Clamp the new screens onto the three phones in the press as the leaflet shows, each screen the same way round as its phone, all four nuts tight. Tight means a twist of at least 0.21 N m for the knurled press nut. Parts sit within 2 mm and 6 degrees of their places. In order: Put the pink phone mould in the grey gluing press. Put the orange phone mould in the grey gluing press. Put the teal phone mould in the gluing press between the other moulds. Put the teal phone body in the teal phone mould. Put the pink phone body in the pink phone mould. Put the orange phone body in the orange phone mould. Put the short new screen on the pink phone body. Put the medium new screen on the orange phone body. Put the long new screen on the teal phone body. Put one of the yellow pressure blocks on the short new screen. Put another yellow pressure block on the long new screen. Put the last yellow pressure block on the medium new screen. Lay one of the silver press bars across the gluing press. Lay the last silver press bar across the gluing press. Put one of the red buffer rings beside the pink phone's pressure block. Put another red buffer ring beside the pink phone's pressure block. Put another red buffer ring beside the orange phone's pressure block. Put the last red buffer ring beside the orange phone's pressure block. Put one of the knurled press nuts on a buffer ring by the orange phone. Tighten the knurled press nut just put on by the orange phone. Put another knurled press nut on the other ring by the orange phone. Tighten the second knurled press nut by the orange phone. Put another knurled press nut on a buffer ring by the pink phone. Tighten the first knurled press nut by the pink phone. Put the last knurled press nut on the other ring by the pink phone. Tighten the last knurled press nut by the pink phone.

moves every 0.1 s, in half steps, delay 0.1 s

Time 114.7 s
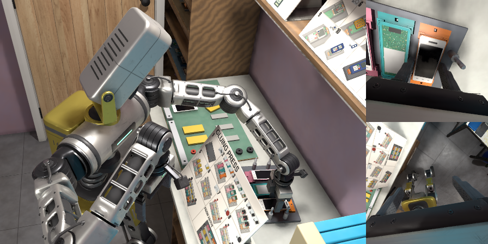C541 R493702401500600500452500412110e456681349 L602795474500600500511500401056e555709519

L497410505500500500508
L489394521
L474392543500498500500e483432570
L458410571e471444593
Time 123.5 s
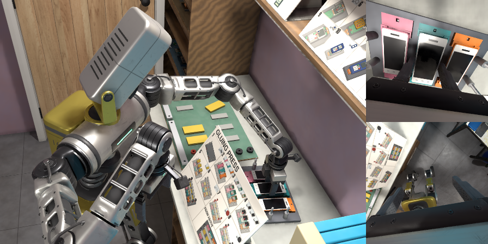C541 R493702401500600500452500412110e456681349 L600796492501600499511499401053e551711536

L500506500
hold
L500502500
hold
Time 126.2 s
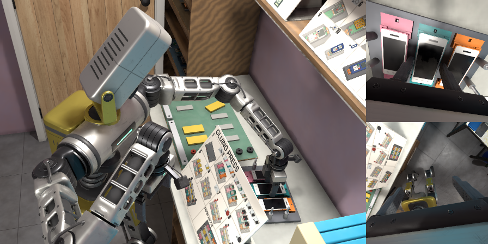C541 R493702401500600500452500412110e456681349 L600797492500600500511500401059e551711535

L500430500
L498412504500498500495
L496394513500494500500
L490384529500492500500
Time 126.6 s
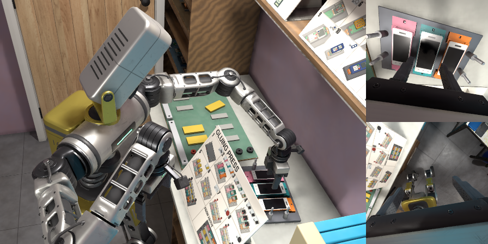C541 R493702401500600500452500412110e456681349 L600783492500600500512500401054e550705540

L481392555499490502500e471456559
L471408580501488503500
L463434600502488501500
L462456613500490500500
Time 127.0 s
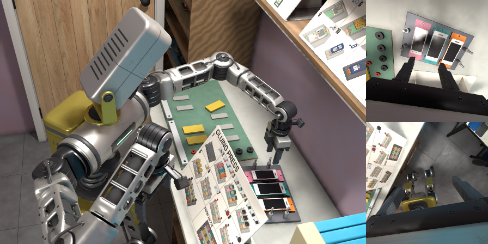C541 R493703400500600500452501412110e456681349 L596760503500600500519500402054e544696552

L460476621499490502500
L456490623501490503500
L456498623502490501500
L456500623502488501500
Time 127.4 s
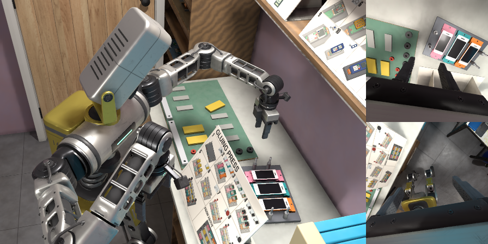C541 R493702401500600500452501412110e456681349 L587753528500600500527499404054e528699570

L456500623502488501500
L456500623499490502500
L456502623500490500500
L457502622502490501500e430526523
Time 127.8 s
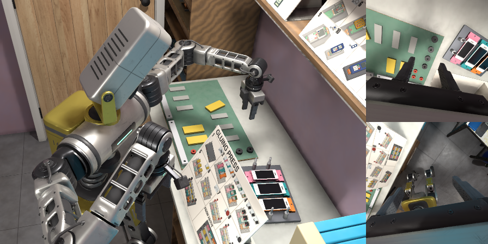C541 R493702401500600501452501412110e456681349 L578753555500600500534499406054e511703581

L459500623502488501500
L459502623500488500500
L456508623502490501500
L457514622502490501500
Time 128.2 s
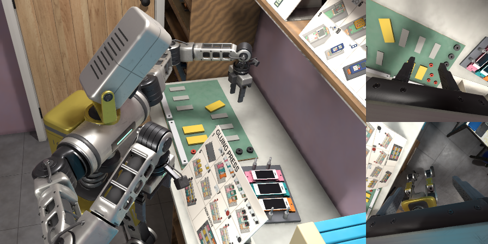C541 R493702401500600500452501412110e456681349 L569753581500600499542499409054e497708585

L460530616500490500500e471510504
L463550609500490500500e479512501
L469576594502488501500e494514499
L473594576502488501500e505516498
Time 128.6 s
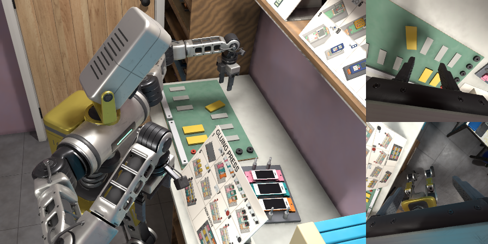C541 R493702401500600500452501412110e456681349 L560760606500600499549499413054e491709586

L483600552501490498500e506516496
L491596531501490498500e518520496
L496584516503490499500
L501570507503490499500
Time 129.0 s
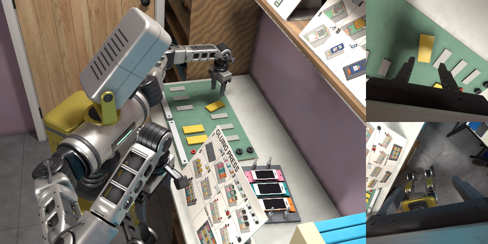C541 R493702401500600500452501412110e456681349 L555780619500600499556499417054e493713585

L501554503500492500500
L502538501500494500500
L500520500
L500506500
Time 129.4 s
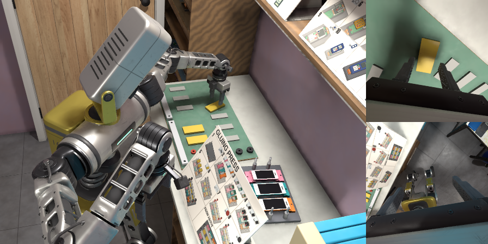C541 R493702401500600500452501412110e456681349 L555793620500600500561500421054e497716584

hold
hold
L500512500
L500524500
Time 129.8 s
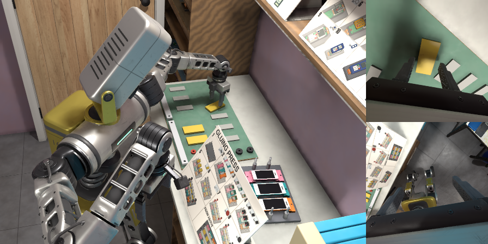C541 R493702401500600500452501412110e456681349 L555794620500600500561500421054e497716584

L500530500
L500528500
L500522500
L502516501
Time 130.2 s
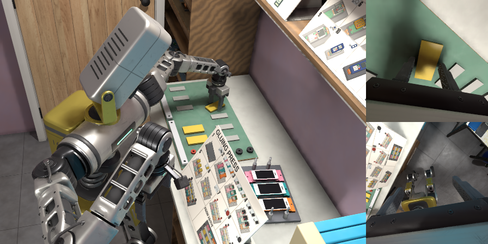C541 R493702401500600500452501412110e456681349 L555800620500600500561500421054e499718583

hold
L500502500
hold
L500500500500500500481
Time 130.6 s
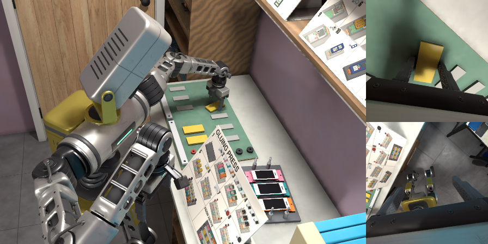C541 R493702401500600500452501412110e456681349 L555801620500600500561500421054e500719583

L500500500
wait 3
L500500500500500500490
hold
hold
L500480500e489496504
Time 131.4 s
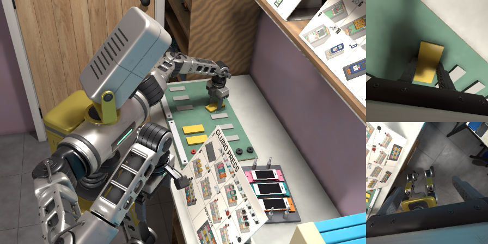C541 R493702401500600500452500412110e456681349 L555801620500600500561500421043e500719583

L500456500e480486508
L501434494500502500500e474476512
L508420479500508500500e470472512
L520422447500512500500e472476511
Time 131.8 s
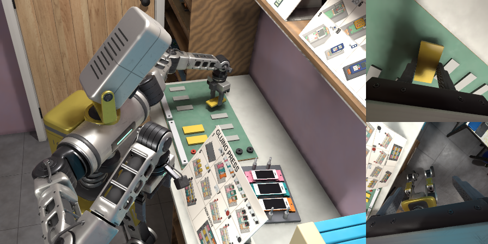C541 R493702401500600500452500412110e456681349 L556791619500600500560500420043e496716584

L532434413500514500500e483480507
L542454394499516502500e502490501
L545472384499516502500
L547486378498516499500
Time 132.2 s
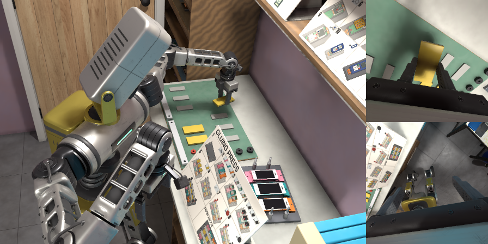C541 R493702401500600500452500412110e456681349 L563778600500600501551500414043e492712586

L547494378498516499500
L546498380497516501500e553488488
L546500380499516502500e560488483
L547500378500516500500
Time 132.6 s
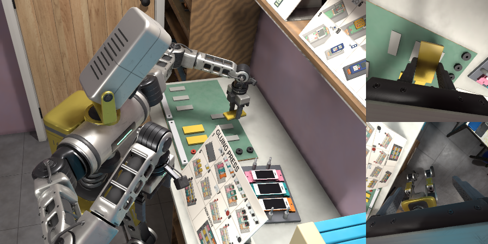C541 R493702401500600500452500412110e456681349 L573777574500600500540500408043e501709584

L547498378498516499500
L546500380498514499500
L546500380500514500500
L546500380500516500500
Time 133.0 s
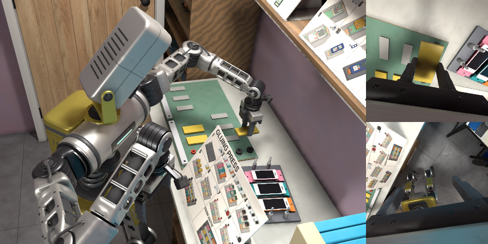C541 R493702401500600500452500412110e456681349 L583777548500600500530500404043e518703578

L546502380498516499500e584484435
L546504382498516499500e577490427
L544512385498516499500e572490419
L538524405500514500500e563498419
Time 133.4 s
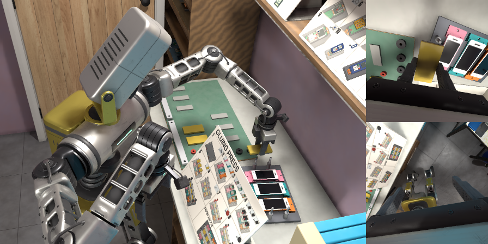C541 R493702401500600500452500412110e456681349 L593778522500600500518500402043e536698563

L529542429500512500500
L514556462
L505560489499502497500
L501552503
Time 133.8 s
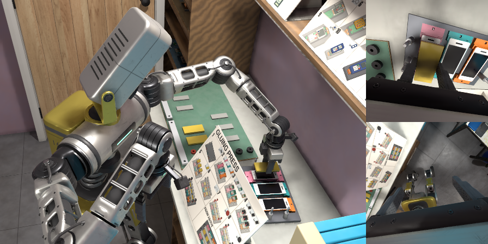C541 R493702400500600500452500412110e456681349 L598788509499600500511500401043e546700549

L501538503
L500520500
hold
hold
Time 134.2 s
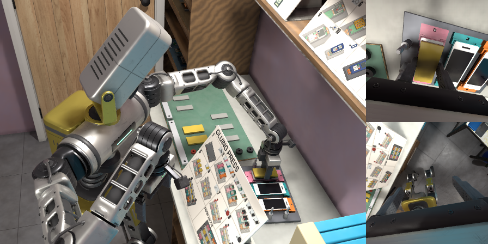C541 R493702401500600500452500412110e456681349 L598795510500600500511500401043e547704546

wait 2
L500500500499500502500
L500502500
L500504500
L500504500502500501510
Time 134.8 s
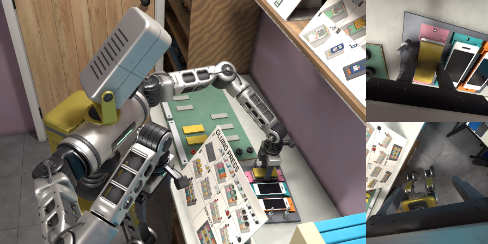C541 R493702401500600500452500412110e456681349 L598795510500600499511499401043e547704546

L500504500502500501507
hold
hold
hold
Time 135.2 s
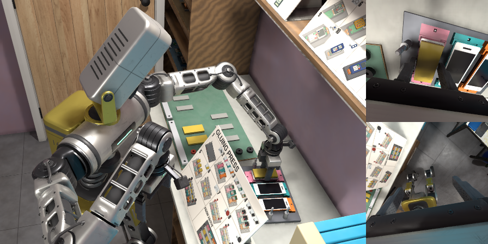C541 R493702401500600500452500412110e456681349 L598796510499600500511500401050e548704546

hold
L500478500
L500454500500500500504
L499428502
L495410506
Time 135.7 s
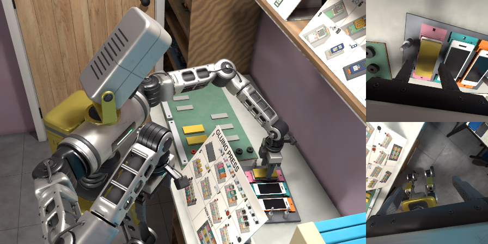C541 R493702401500600500452500412110e456681349 L598789510499600500511500401054e547702547

L478400522500498500500
L454402544500496500500
L431424566499496502500
L417450581499496502500
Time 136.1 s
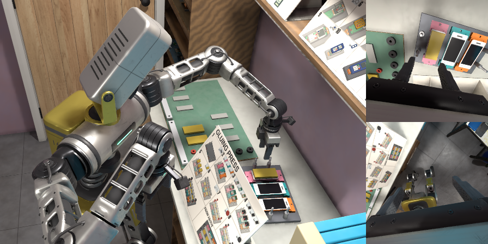C541 R493702400500600500452501412110e456681349 L591768516500600500513500401054e539696559

L409472589
L403484590502496501500
L403494592502496501500e382560562
L403500592499496502500e375560549
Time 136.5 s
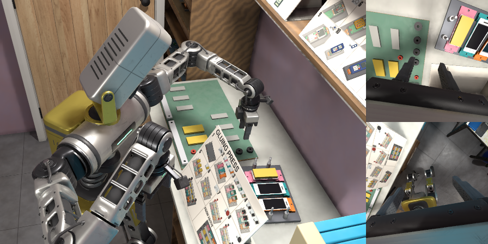C541 R493702401500600501452501412110e456681349 L572762535500600500516500401054e518702578

L403504590499496502500e371558534
L402506594501496503500e369550520
L403512592501496503500e369542506
L405524591502496501500e369512499
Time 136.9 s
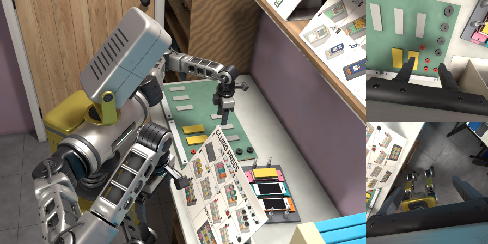C541 R493702401500600500452501412110e456681349 L551763555500600499518499402054e490715585

L411542585502496501500e377492492
L419560578e396494484
L438578561500496500500e427488486
L457586541500496500500e460470496
